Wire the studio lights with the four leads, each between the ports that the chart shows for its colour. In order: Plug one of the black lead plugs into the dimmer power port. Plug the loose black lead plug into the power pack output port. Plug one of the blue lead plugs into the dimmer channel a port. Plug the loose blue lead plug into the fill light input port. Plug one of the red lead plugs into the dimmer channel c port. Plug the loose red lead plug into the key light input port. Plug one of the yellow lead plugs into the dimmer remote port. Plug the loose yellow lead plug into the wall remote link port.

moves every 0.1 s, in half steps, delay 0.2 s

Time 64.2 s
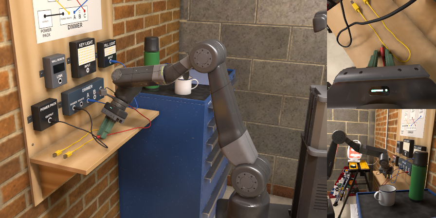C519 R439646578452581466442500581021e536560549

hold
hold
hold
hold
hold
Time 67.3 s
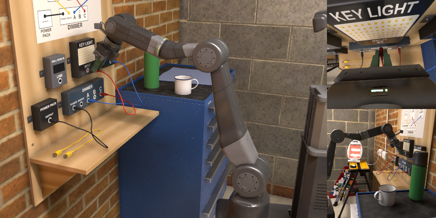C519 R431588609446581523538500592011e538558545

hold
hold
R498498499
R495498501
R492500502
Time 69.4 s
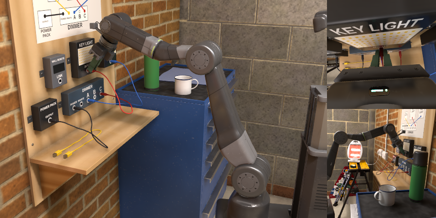C519 R427588610446581522538500592011e533561547

hold
hold
R504496498
R508492495499498502500
R510486492501496503500
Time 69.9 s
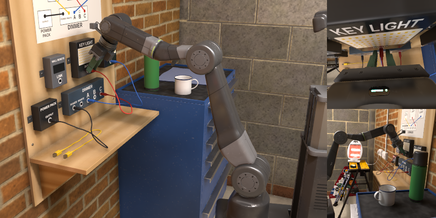C519 R426588610446581523538500592024e534560547

R514482480501492503500
R515482463500486504524
R512488440500484504500
R508498423501482505500
R503512411500480507500
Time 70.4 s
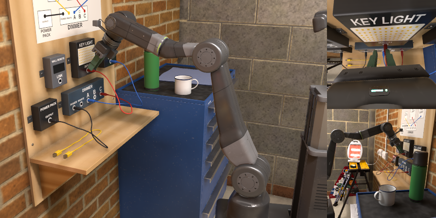C519 R429584602441579517529501596027e540557543

R503524404499480506500
R501536403500480504500
R500544405499480506500
R499548407499480506500
R500550409499480506500
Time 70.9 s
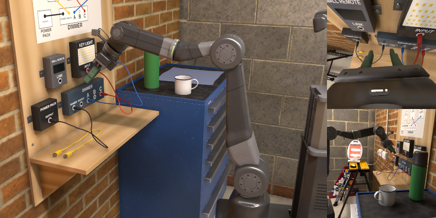C519 R429593576434575505510502599048e552553535

R502552410500480507500
R502552410500480507500
R501558415500480504500
R501566424500480504500
R501574431499480506500
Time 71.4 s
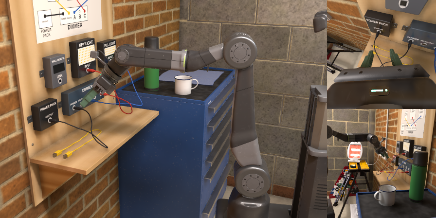C519 R429608551430571492491502600048e558552530

R501578436499480506500
R501580440499480506500
R500580444499480506500
R492570458500482504500
R482554471500486504500
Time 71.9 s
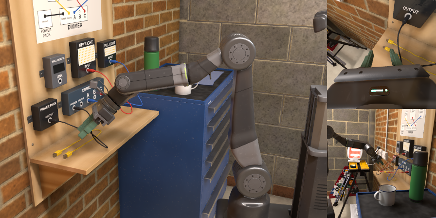C519 R429630534429567478472501596048e554552529

R471536490500488504500
R462520505501490503500
R460510513501492503500
R464504514499494502500
R475500511
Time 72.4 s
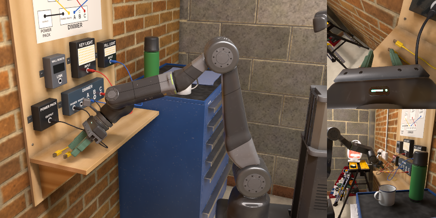C519 R420640531430565471462500592048e542556531

R485500505500498500500
hold
hold
R502498501
hold
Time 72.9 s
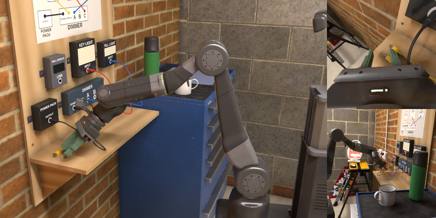C519 R416640533430565470460500592048e537557532

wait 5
R503500502
hold
R503498499
hold
R502498501
R502502504
R502504508
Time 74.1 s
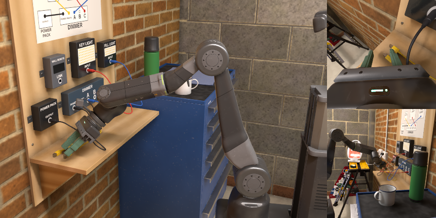C519 R416640533430565470460500592048e537557532

R503510515499502502500
R503516523
R505518524
R503516523
R501510517
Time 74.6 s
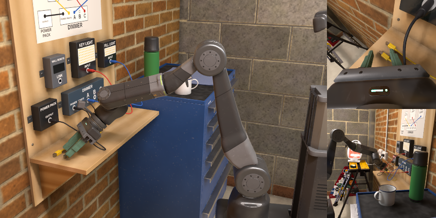C519 R416644538429564470461500592048e536558534

R503506511
hold
hold
R503500499500500500460
R503500499500500500460
R502498501500500500460
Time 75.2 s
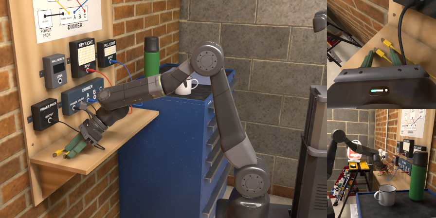C519 R417646541429564470461500592048e535559535

R500498500500500500461
hold
hold
hold
hold
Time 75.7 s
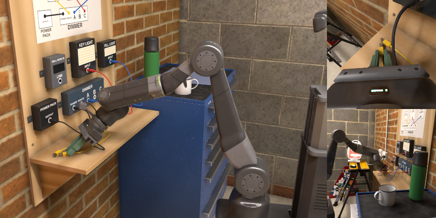C519 R416646541429564470461500592013e534559535

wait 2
R503494495
R506488490
R515480483504502500500
R524474479506502501500
R535472476509504501500
R543474479512504500500
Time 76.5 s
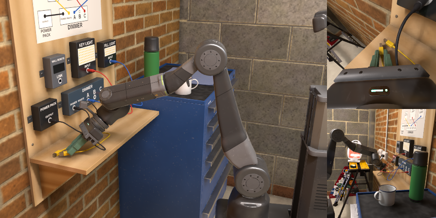C519 R419642537429565472462498592013e539557533

R547472484518506501500
R551470493521508501500
R551464500525510501500
R548460510531510499500
R546456516532510500500
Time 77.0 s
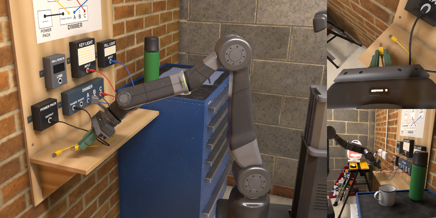C519 R432634534428568489468481593013e556552528

R543454521534512501500
R538454527536512502500
R530458536536512502500
R520464549536512502500
R511470560534512501500
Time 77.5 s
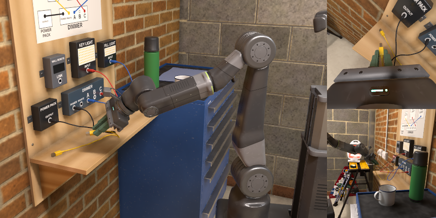C519 R443622541427566519477452585013e571550528

R505472566534512501500
R503472569536514502500
R501472570536514502500
R499474569534512501500
R495478567535512500500
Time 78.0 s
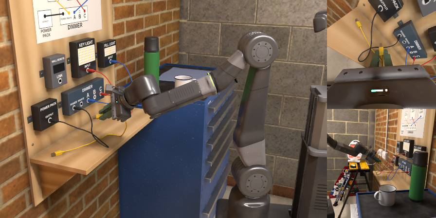C519 R445614559430554547488426566013e570550528

R490484564537512501500
R481494561536512502500
R473500561534512501500
R468504558534512501500
R467506555534510501500
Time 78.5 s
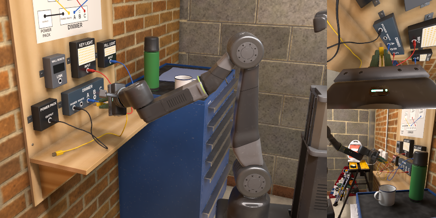C519 R440611577437534570494408539013e558552530

R470508547531510502500
R474510540527510502500
R477510531522508502500
R482514522518504501500
R486516515513504501500
